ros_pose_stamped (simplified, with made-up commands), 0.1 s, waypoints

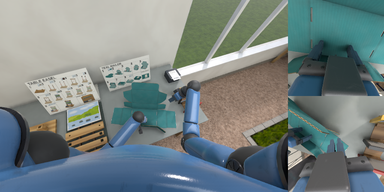R 507 -178 148, 6 40 -92, 66 -70 -26, 10. L 370 55 17, 21 0 -98, 1 -100 0, 80. Base. Camera 94 5 887, 50 3 -86, 7 -100 0
right_pose: {position: {x: 0.5071, y: -0.1775, z: 0.1480}, orientation: {x: -0.917, y: -0.342, z: -0.101, w: 0.179}}
right_gripper: {position: 0.0103}
left_pose: {position: {x: 0.3697, y: 0.0549, z: 0.0173}, orientation: {x: -0.994, y: -0.005, z: -0.106, w: 0.001}}
left_gripper: {position: 0.0799}
base: {forward: 0.0000, left: 0.0000, turn_left: 0.000}

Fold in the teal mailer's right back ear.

right_pose: {position: {x: 0.5245, y: -0.1771, z: 0.1386}, orientation: {x: -0.966, y: -0.116, z: -0.050, w: 0.227}}
right_gripper: {position: 0.0026}
left_pose: {position: {x: 0.3703, y: 0.0550, z: 0.0086}, orientation: {x: -0.994, y: -0.005, z: -0.106, w: 0.000}}
left_gripper: {position: 0.0791}
base: {forward: 0.0001, left: 0.0001, turn_left: 0.001}
